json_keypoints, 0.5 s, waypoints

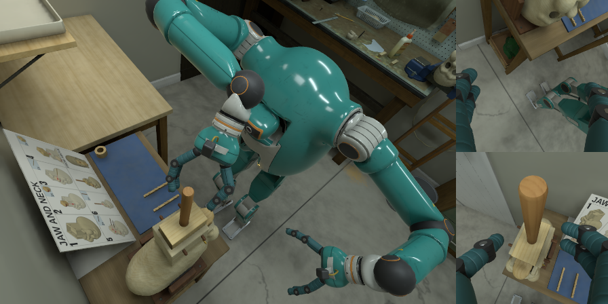R 489 111 1161, 62 27 -74, 43 -90 4, 69, tips 0 -44 144, 12 43 145, -12 43 146. L 317 361 966, 26 -53 -80, -54 -77 33, 126, tips 0 75 145, 12 -74 147, -12 -74 147. Base. Camera 639 260 1620, -49 -34 -80, -75 63 20
{"right": {"points": [414.4, 78.7, 1248.7, 470.1, 150.9, 1158.8, 508.5, 70.2, 1162.2], "thumb": [0.0, -43.5, 143.8], "index": [11.5, 43.1, 145.4], "middle": [-11.5, 43.0, 145.5]}, "left": {"points": [285.8, 425.5, 1062.5, 277.9, 305.0, 990.7, 357.1, 417.6, 941.7], "thumb": [0.0, 75.1, 145.4], "index": [11.5, -74.1, 146.5], "middle": [-11.5, -74.1, 146.5]}, "base": [0.0, 0.0, 0.000]}

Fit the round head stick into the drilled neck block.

{"right": {"points": [340.4, 43.9, 1288.8, 396.0, 115.9, 1198.8, 434.3, 35.6, 1202.2], "thumb": [0.0, -43.7, 143.8], "index": [11.5, 43.4, 145.6], "middle": [-11.5, 42.9, 145.6]}, "left": {"points": [285.5, 425.3, 1062.4, 277.6, 304.9, 990.5, 356.8, 417.5, 941.6]}, "base": [-0.1, -0.2, 0.000]}
